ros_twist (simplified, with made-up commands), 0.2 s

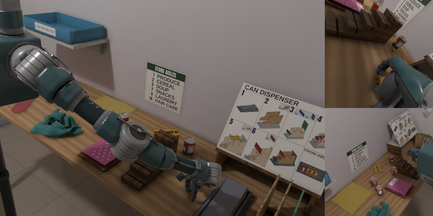R 499 -482 18, -1 1 -100, 56 83 0, 38, tips 15 20 124, 24 74 125, 6 74 125, -10 40 66, -21 39 60. Base. Camera -227 -974 861, 63 62 -47, 73 -68 10

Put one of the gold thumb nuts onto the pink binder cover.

twist: {linear: {x: 0.000, y: -0.003, z: -0.025}, angular: {x: 0.00, y: 0.00, z: 0.00}}
gripper: {position: 0.039}
thumb: {thumb_x: 0.000, thumb_y: 0.000, thumb_z: 0.000}
index: {index_x: 0.000, index_y: 0.000, index_z: 0.000}
middle: {middle_x: 0.000, middle_y: 0.000, middle_z: 0.000}
ring: {ring_x: 0.000, ring_y: 0.000, ring_z: 0.000}
little: {little_x: 0.000, little_y: 0.000, little_z: 0.000}
cmd_vel: {linear: {x: 0.000, y: 0.000}, angular: {z: 0.00}}
